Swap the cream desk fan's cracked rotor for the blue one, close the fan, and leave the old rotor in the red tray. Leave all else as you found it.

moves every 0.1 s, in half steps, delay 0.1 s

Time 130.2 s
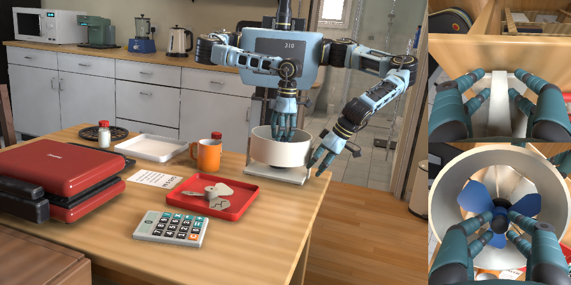C518 R559595566500600500538500407021t518481631i519519631m481519631r481481631e494532606 L587616554459590517462500407045t518531631i519469631m481478631r481521630e661539595

R499498503500340500500
R497498503500340500500e502498499
R497500503500340500500
R497498503500340500500
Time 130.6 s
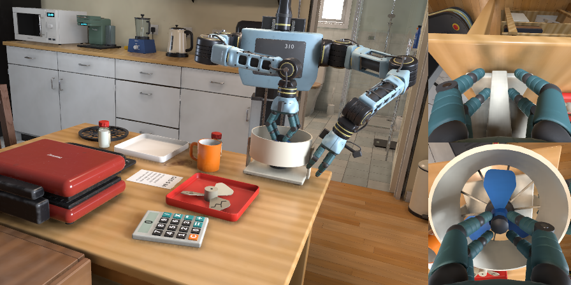C518 R559595566500600500596500472021t518481631i519519631m481519631r481481631e494532606 L587616554459590517462500407045t518531631i519469631m481478631r481521630e661538595

R499500503500340500500e504498499
R499498503500340500500
R499498503500340500500
R499498503500340500500
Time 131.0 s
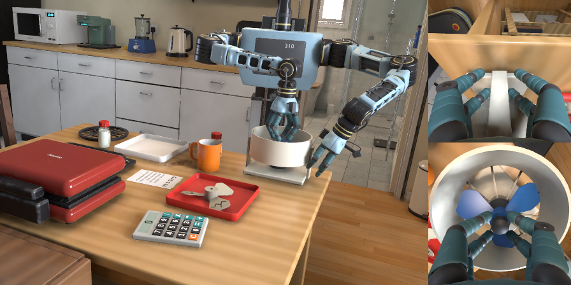C518 R559595566500600500582500557021t518481631i519519631m481519631r481481631e494532606 L587616554459590517462500407045t518531631i519469631m481478631r481521630e661539595

R499500503500340500500e506498498
R499500503500340500500
R499498503500340500500
R497498503500340500500
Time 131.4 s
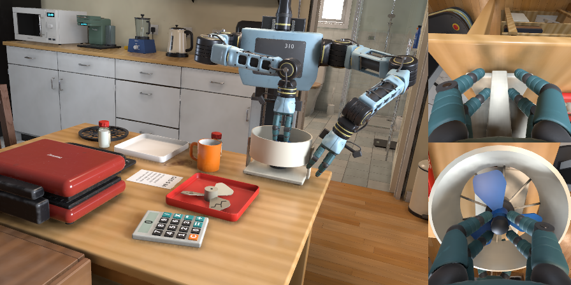C518 R559595566500600500506500600021t518481631i519519631m481519631r481481631e494532606 L587616554459590517462500407045t518531631i519469631m481478631r481521630e661538595

R497498503500348500500e504498499
R499498503500390500500
R499498503500438500500
hold
